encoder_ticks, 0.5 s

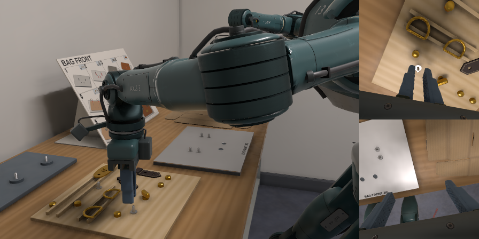R joints 91 72 -85 132 -85 95 -120, 331 -270 166, 0 0 -100, 0 -100 0, 92. L joints 81 59 -94 101 83 -80 57, 455 301 49, 0 1 -100, 25 -97 -1, 16. Torso joints 367. Base. Camera 186 831 371, 29 -92 -28, -95 -30 -1
3089,2872,1086,3548,1080,3124,678,92,2971,2719,980,3195,2992,1139,2698,16,367,0,0,2048

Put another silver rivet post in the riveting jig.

3089,2872,1086,3548,1080,3124,678,92,2942,2711,973,3182,2972,1168,2699,16,367,0,0,2048
